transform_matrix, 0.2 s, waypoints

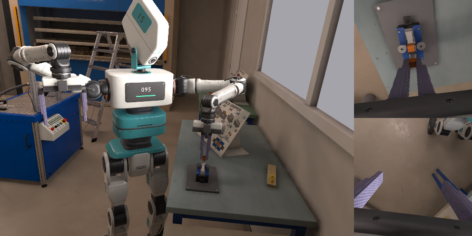R 284 -370 326, 0 0 -100, 0 100 0, 128. L 415 199 129, 15 -9 -99, 55 84 0, 13. Base. Camera 1279 -382 678, -84 42 -33, 42 90 6
right matrix: -1.000 0.000 0.001 0.284 0.000 1.000 0.000 -0.370 -0.001 0.000 -1.000 0.326; gripper: 0.128
left matrix: -0.825 0.547 0.146 0.415 0.539 0.837 -0.090 0.199 -0.171 0.004 -0.985 0.129; gripper: 0.013
base: 0.000 0.000 0.000

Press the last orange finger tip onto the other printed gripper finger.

right matrix: -1.000 -0.001 0.001 0.284 -0.001 1.000 0.000 -0.370 -0.001 0.000 -1.000 0.326
left matrix: -0.825 0.546 0.145 0.416 0.538 0.838 -0.090 0.199 -0.171 0.004 -0.985 0.129; gripper: 0.000
